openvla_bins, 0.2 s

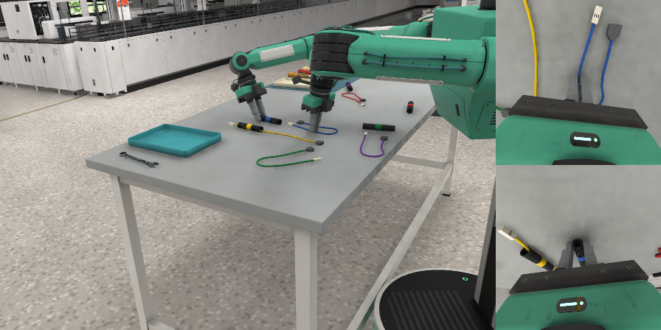R 47 -176 1564, 36 93 7, 69 -32 65, 20. L 218 -122 1414, -8 85 53, 73 -31 61, 4. Base. Camera 466, -6 -92 -39

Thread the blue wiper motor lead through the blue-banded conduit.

128 128 129 128 128 128 1 128 128 128 128 128 128 0 128 128 128
